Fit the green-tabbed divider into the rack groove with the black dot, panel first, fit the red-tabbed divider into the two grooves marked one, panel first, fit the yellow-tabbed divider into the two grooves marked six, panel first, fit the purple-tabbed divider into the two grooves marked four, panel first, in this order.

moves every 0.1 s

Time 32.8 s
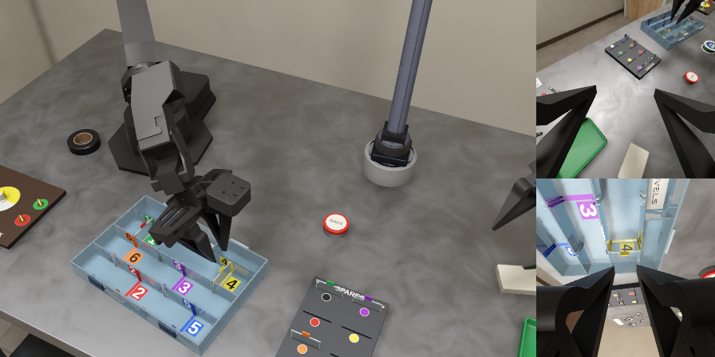C544 R480660373535590475561499580025 L577636358426563477473504596066

hold
R502500499
hold
R502498499499500500500
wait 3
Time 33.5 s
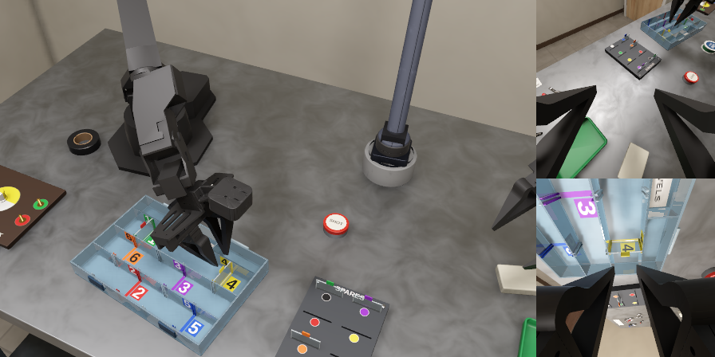C544 R480662373535590475561499579025 L577636358426563477473504596066

R500502499
R499507499500501499500
R499513499
R498515499
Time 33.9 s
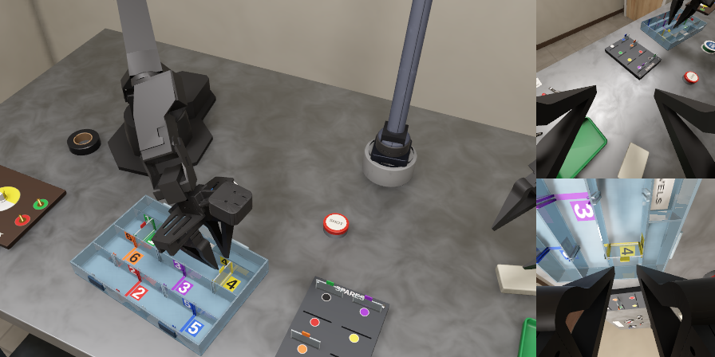C544 R480665373535590475561498579025 L577636358426563477473504596066

R498514499
R499510499
R500506498
hold
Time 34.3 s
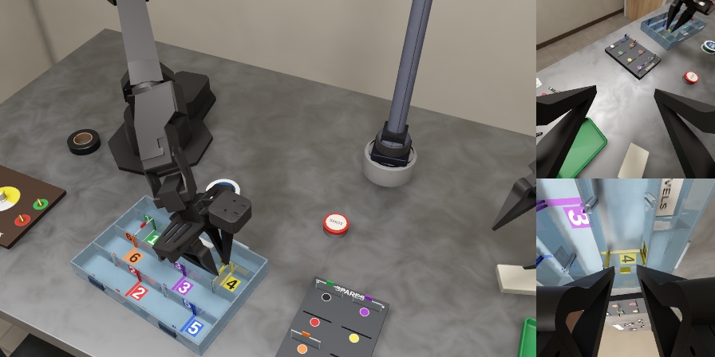C544 R480668373535590475561498579025 L577636358426563477473504596066

hold
hold
R500498499499500500475
hold
